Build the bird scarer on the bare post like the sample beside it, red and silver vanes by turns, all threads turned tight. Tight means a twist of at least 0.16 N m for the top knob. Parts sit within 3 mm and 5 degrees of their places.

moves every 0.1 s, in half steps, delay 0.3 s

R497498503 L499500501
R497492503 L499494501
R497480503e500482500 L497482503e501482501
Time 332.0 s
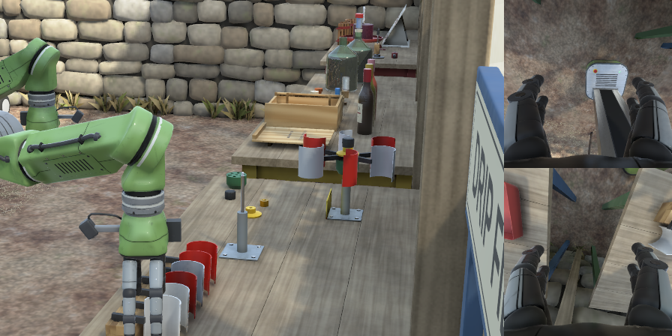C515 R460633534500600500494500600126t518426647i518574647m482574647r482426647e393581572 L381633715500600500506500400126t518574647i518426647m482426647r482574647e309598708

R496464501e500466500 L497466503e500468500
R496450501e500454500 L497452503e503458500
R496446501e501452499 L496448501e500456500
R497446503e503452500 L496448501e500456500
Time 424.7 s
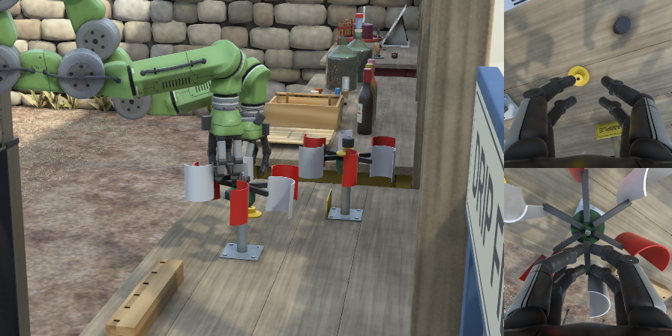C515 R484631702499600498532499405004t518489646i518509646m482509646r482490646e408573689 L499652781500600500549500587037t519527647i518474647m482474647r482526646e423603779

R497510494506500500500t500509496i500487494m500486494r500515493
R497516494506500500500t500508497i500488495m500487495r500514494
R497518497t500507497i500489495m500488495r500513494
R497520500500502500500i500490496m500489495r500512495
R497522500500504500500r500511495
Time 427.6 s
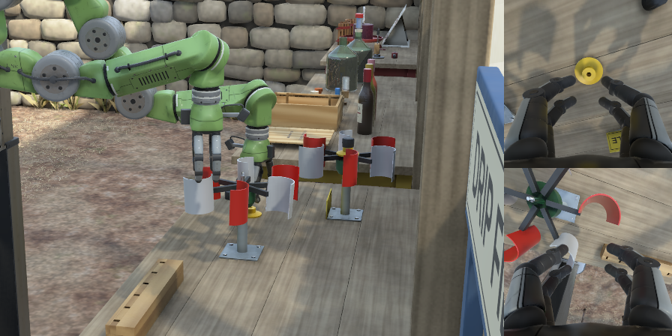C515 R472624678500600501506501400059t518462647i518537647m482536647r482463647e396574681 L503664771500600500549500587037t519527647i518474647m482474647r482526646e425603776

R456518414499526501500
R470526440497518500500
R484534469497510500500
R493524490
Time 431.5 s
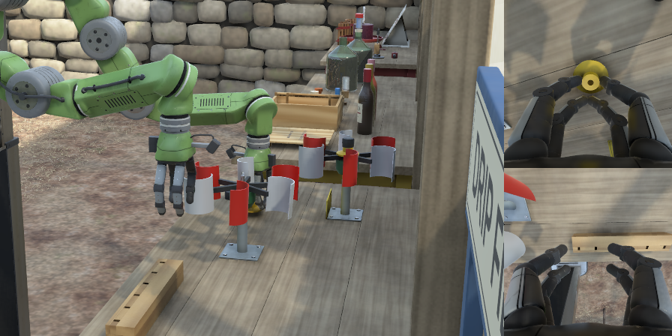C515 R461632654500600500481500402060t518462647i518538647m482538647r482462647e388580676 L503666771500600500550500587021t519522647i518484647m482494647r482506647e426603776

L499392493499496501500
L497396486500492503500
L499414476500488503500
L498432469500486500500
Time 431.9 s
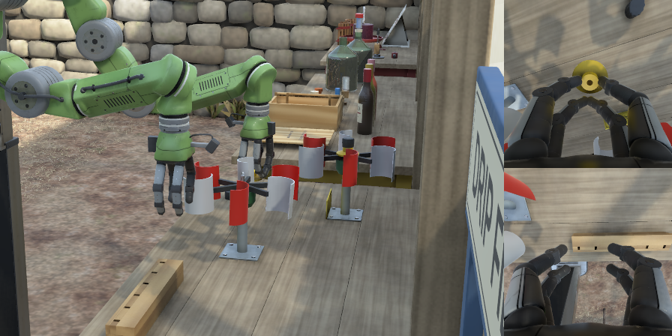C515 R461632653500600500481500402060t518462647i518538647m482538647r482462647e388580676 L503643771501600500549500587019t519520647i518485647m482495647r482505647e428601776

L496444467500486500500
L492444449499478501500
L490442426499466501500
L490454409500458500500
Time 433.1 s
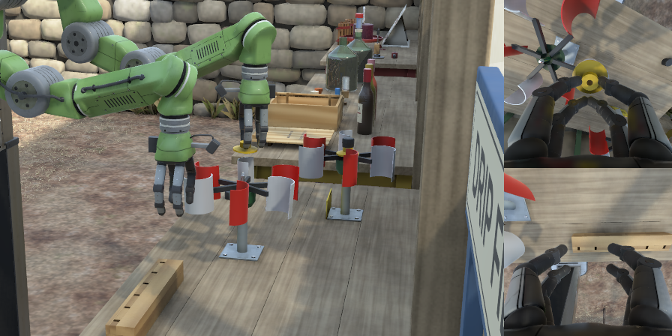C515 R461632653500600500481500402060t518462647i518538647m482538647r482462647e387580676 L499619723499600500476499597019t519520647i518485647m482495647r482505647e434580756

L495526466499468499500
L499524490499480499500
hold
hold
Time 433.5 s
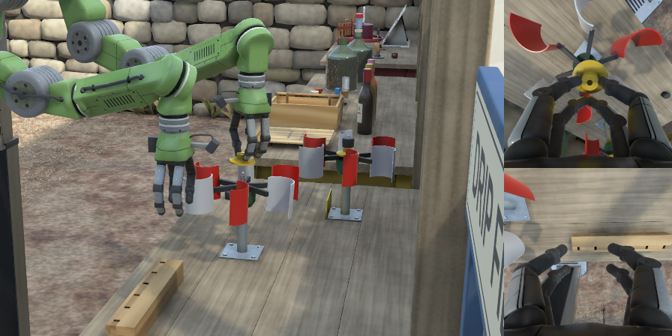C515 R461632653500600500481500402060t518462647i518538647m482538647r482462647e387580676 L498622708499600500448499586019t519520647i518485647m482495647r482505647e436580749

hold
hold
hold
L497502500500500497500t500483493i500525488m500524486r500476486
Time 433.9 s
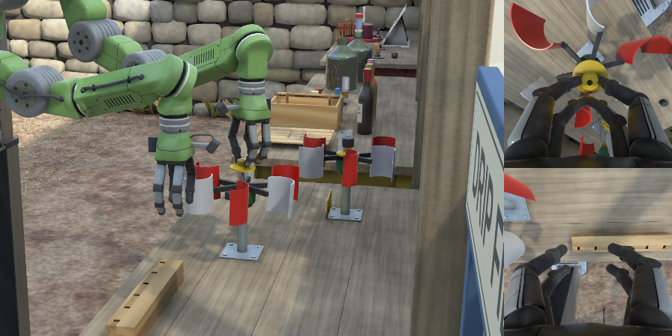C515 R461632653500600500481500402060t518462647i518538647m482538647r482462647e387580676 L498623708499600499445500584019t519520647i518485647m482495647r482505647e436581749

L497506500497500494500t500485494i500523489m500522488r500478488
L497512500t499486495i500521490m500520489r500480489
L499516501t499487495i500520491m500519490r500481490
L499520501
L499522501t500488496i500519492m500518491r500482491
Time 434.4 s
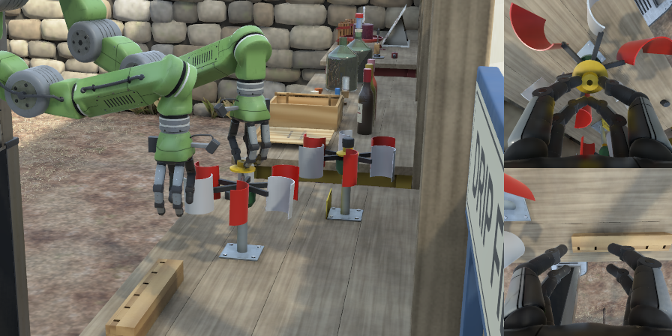C515 R461632653500600500481500402060t518462647i518538647m482538647r482462647e387580676 L498624708502600498446502584019t519520647i518485647m482495647r482505647e434583749

L499524501i500518492
L497526503m500517491r500483491
L497516503
Li500517493
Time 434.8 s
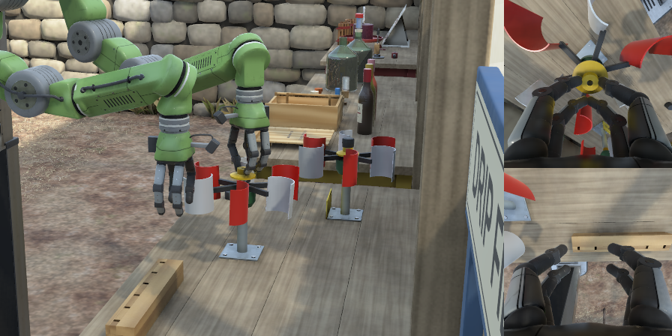C515 R461632653500600500481500402060t518462647i518538647m482538647r482462647e387580676 L498629707502600498445502584020t518521647i518485647m482495647r482505647e434585750

Lt500488496
Lm500517492
hold
hold
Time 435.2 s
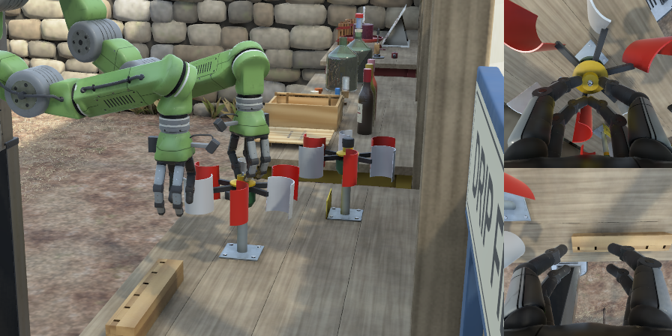C515 R461632653500600500481500402060t518462647i518538647m482538647r482462647e387580676 L498632708502600498446502584020t518521647i518485647m482495647r482505647e434586750

hold
L497500503
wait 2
Lt500494498i500509497m500509496r500491496
Lt500501500i500501500m500501500r500499500
Li500499500m500499500r500501500
Lt500501500i500499500m500498500r500501500
Lt500502500i500498500r500502500
Lt500503500i500498500m500498500r500502500
Lt500508499i500492499m500488499r500512499
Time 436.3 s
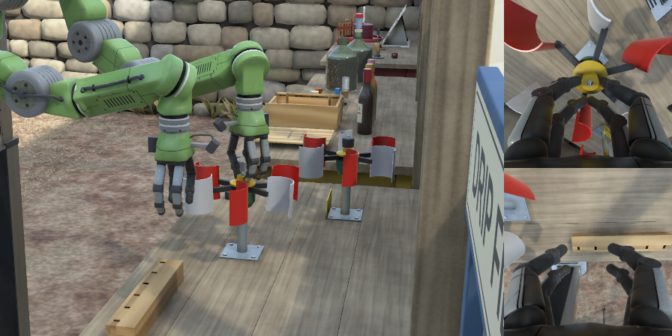C515 R461632653500600500481500402060t518462647i518538647m482538647r482462647e387580676 L498632708502600498445503584023t518522647i518483647m482492648r482507648e433586750

Lt500508499i500489499m500483499r500517499
Lt500504499i500492499
Lt500499500i500498500
L499486501t500497500
L499466501t500496501
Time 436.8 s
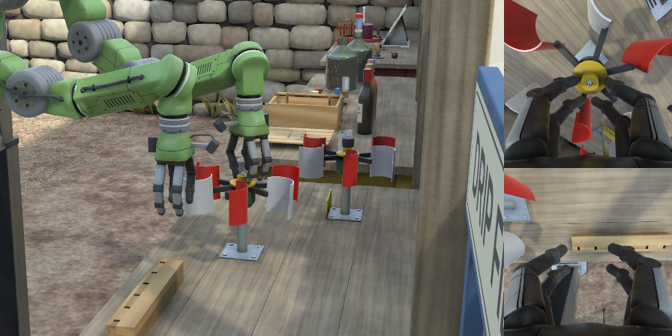C515 R461632653500600500481500402060t518462647i518538647m482538647r482462647e387580676 L498632708502600498446502584040t518531646i518475646m482480647r482519647e433586750

L497444508500492500500t500496500i500504500m500504500r500496500
L495428521501480501500t500495500i500504500
L492440547501472501500t500495500i500504500
L489470578501468501500t500498500i500500501m500501500r500499500
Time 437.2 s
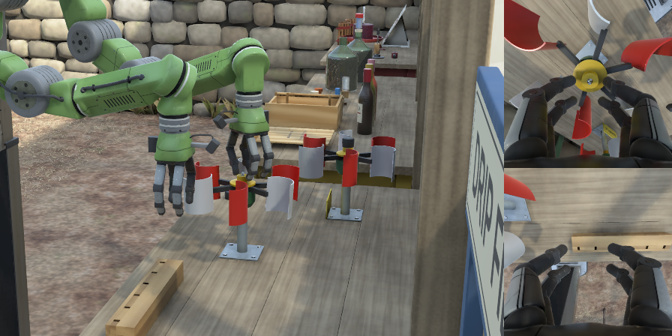C515 R461632653500600500481500402060t518462647i518538647m482538647r482462647e387580676 L498628708502600498445503583037t518527647i518474646m482475647r482525647e434584750

L487498599500468503500t500497499i500505499m500506498r500494498
L485514606500470503500t500498500i500502500m500501500r500499500
L485522609501472501500t500497499i500505499m500504499r500496499
L485526609501472501500t500493498i500509497m500508497r500491497
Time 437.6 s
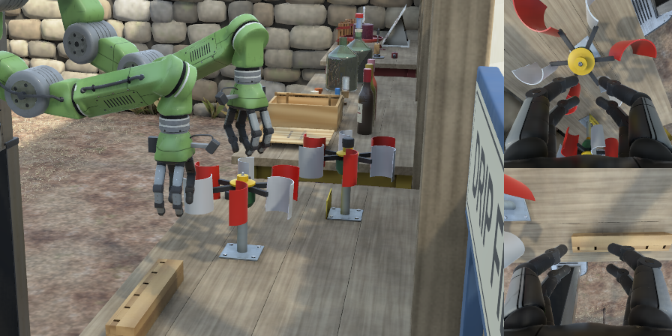C515 R461632653500600500481500402060t518462647i518538647m482538647r482462647e387580676 L496618719502600499429502570029t518523647i518478647m482479647r482521647e431583757

L485526606501474501500t500500501i500499501m500498501r500502501
L484524604501474501500t500502501i500496501
L484524604501472501500m500494502
L484524604501472501500
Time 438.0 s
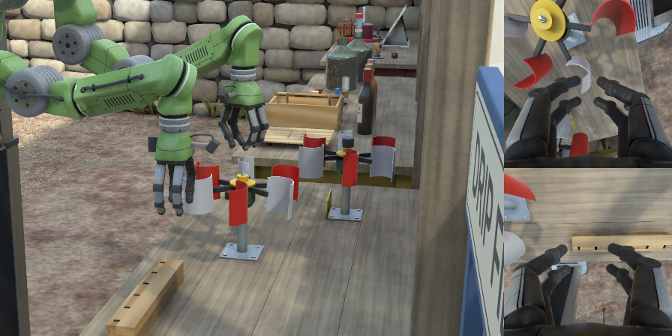C515 R461632653500600500481500402060t518462647i518538647m482538647r482462647e388580676 L494623742501600498416502554016t518517645i518485645m482485644r482514645e424589768

L484524604501472501500r500501500
L485524603503474500500
L485524603503474500500
L485524603501474501500
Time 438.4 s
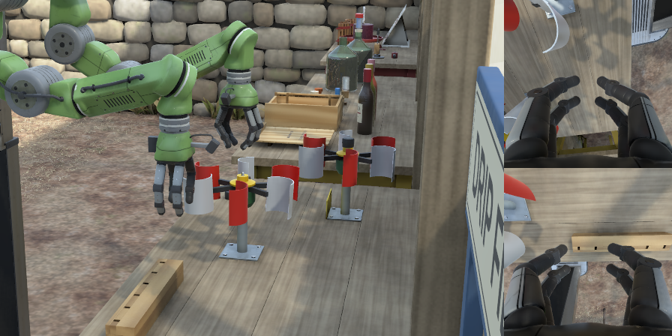C515 R461632653500600500481500402060t518462647i518538647m482538647r482462647e388580676 L490628764501600498407501536025t518520646i518480646m482480647r482520647e418593776

L485532600501474501500
L487542596501474501500
L489556586503476500500
L489572572503480500500
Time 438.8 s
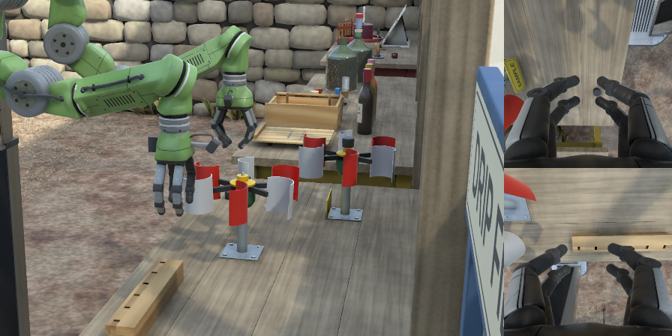C515 R461632653500600500481500402060t518462647i518538647m482538647r482462647e388580676 L488633787500600499401500517025t518520646i518479646m482480647r482520647e415597782

L491584554503486500500
L492590535501492499500
L494582520501496499500
L496564507501498499500
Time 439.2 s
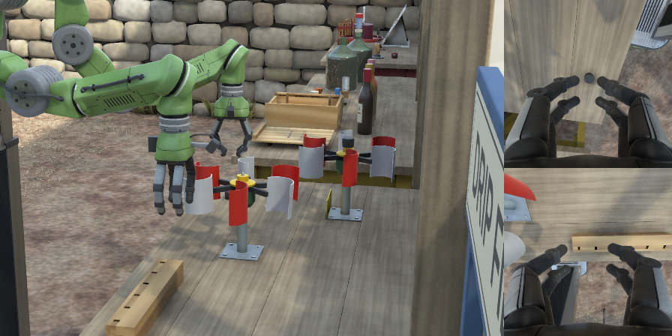C515 R461632654500600500481500402060t518462647i518538647m482538647r482462647e388580676 L485647804499600499400499501025t518520646i518479646m482480647r482520647e413603785

L497540500
L499516499
hold
hold
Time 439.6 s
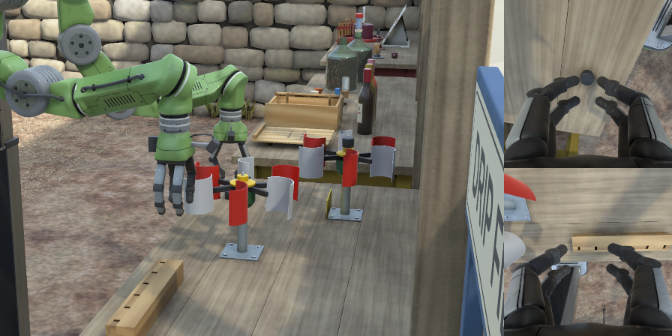C515 R461632654500600500481500402060t518462647i518538647m482538647r482462647e388580676 L485663808499600500400499497025t518520646i518479646m482480647r482520647e411606786

hold
hold
hold
L497498497
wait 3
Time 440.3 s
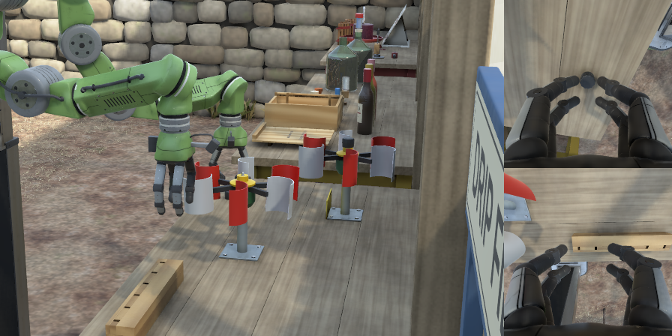C515 R461632654500600500481500402060t518462647i518538647m482538647r482462647e388580676 L485664808500600500400500498025t518520646i518479646m482480647r482520647e411606786

L499514499
L500528500
L500536500
L500534500t500498500i500502500m500503500r500497500
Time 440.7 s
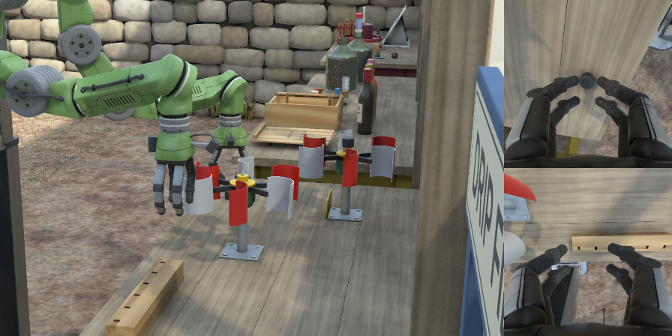C515 R461632653500600500481500402060t518462647i518538647m482538647r482462647e388580676 L485665808500600500400500498025t518520646i518479646m482480647r482520647e411606785

L499530499t500496500i500505500m500505500r500495500
L497522500t500496500r500495500
L497512500t500496500i500505500m500505500r500495500
Lt500496500i500505500m500505500r500494500
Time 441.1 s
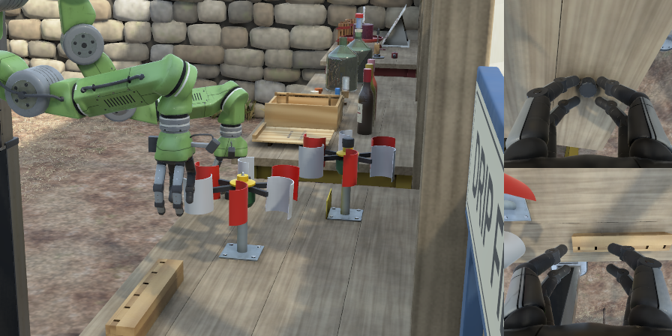C515 R461632654500600500481500402060t518462647i518538647m482538647r482462647e388580676 L485673808499600500400499498022t518519646i518481646m482482647r482518647e411606786

Lt500496500i500505500m500505500r500495500
Lt500496500i500505500m500505500r500494500
Lt500496500i500505500m500505500r500494500
Lt500495500i500501500m500501500r500499499
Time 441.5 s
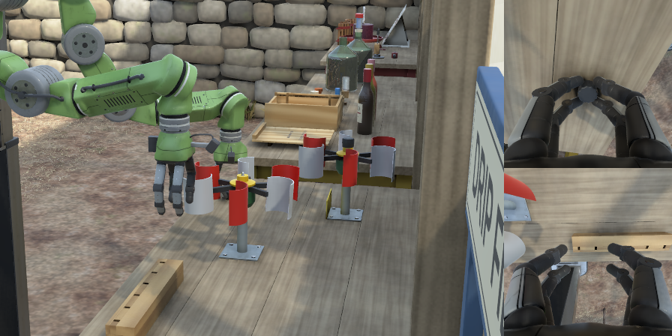C515 R461632654500600500481500402060t518462647i518538647m482538647r482462647e388580676 L485675808500600500400500498010t518513646i518487647m482487647r482512647e411607786

Lt500495498i500509496m500509496r500491496
Lt500489495i500518491m500518491r500482491
L497496500t500490494m500518491r500482491
L499476499
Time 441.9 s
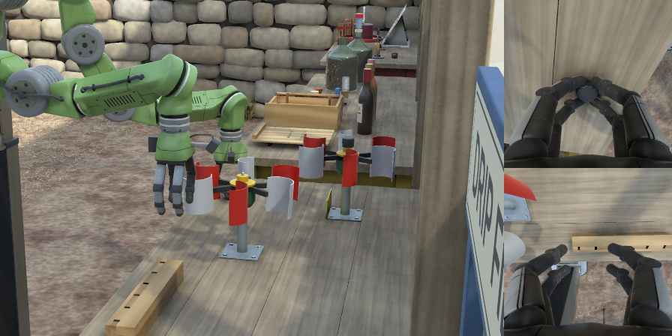C515 R461632653500600500481500402060t518462647i518538647m482538647r482462647e388580676 L485675808500600500400500498006t518510647i518489647m482489647r482510647e411607786

L499450499t500490496i500516493m500515493r500483492
L499424493
L499406484t499489496i500518492m500517492r500481491
L501400469t499488494i500520490m500519490r500479489
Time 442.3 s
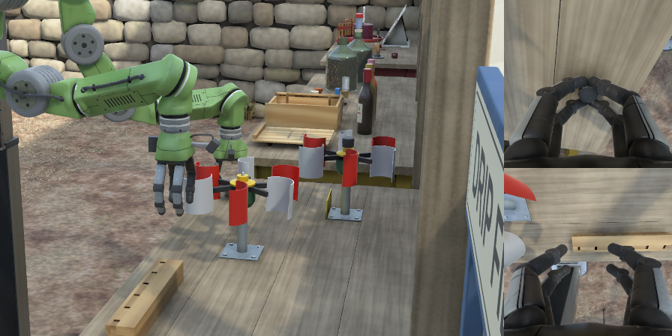C515 R461632654500600500481500402060t518462647i518538647m482538647r482462647e388580676 L485670808500600500400500498000t519508645i518492645m482493645r482507646e411606785

L504402452t499487493i500522488m500521489r500477487
L507414435
L507424421
L507440410
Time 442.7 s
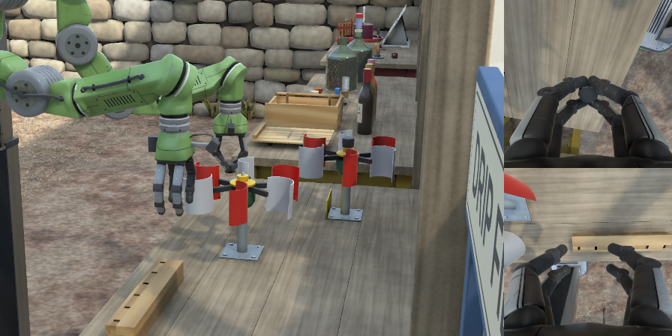C515 R461632654500600500481500402060t518462647i518538647m482538647r482462647e388580676 L485650801501600500400501497000t519507645i518492646m482494645r482507646e412604784

L507452401
L506458397
L506460397
L508462395499500501500
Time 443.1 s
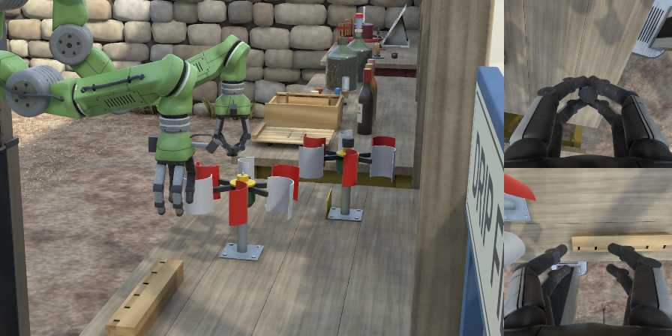C515 R461632653500600500481500402060t518462647i518538647m482538647r482462647e388580676 L487636783500600501400500498000t519507645i518492646m482494645r482507646e415600780

L506462397t499490495i500519491m500517491r500480490
L506462397t499491496i500516492m500515493r500483492
L507462398t499490495i500519491m500517491r500480490
L507462398t499488493i500521489m500519489r500478488
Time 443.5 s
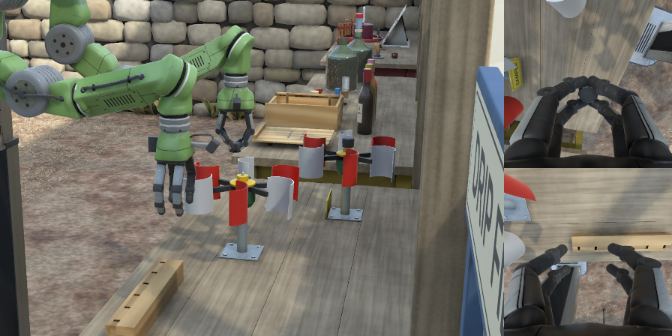C515 R461632653500600500481500402060t518462647i518538647m482538647r482462647e388580676 L489628760499600501400499497000t519507645i518492646m482494645r482507646e419593773

L507462398t499487493i500522488m500521488r500477487
L507462398
L507462398
L506464397
